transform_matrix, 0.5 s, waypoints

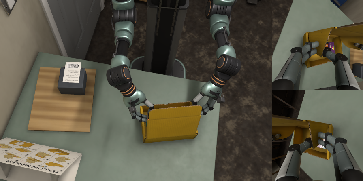R 545 -83 170, 36 50 -79, 27 -87 -42, 1, tips 0 -10 145, 12 8 145, -12 7 146. L 505 131 169, 51 -35 -78, 6 -90 44, 0, tips 0 11 145, 12 -4 146, -12 -8 146. Base. Camera 971 -113 1278, -44 -2 -90, -6 100 1
right matrix: 0.892 0.268 0.363 0.545 0.057 -0.866 0.497 -0.083 0.448 -0.423 -0.788 0.170; gripper: 0.001; thumb: 0.000 -0.010 0.145; index: 0.012 0.008 0.145; middle: -0.012 0.007 0.146
left matrix: 0.856 0.056 0.514 0.505 0.268 -0.898 -0.348 0.131 0.442 0.436 -0.784 0.169; gripper: 0.000; thumb: 0.000 0.011 0.145; index: 0.012 -0.004 0.146; middle: -0.012 -0.008 0.146
base: 0.000 0.000 0.000

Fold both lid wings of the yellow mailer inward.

right matrix: 0.787 0.423 0.448 0.519 0.139 -0.831 0.539 -0.088 0.601 -0.362 -0.713 0.121; gripper: 0.000; thumb: 0.000 0.005 0.138; index: 0.012 -0.002 0.142; middle: -0.012 -0.005 0.140
left matrix: 0.786 -0.089 0.612 0.478 0.163 -0.925 -0.344 0.129 0.596 0.370 -0.713 0.121; thumb: 0.000 -0.005 0.138; index: 0.012 0.003 0.143; middle: -0.012 0.005 0.140
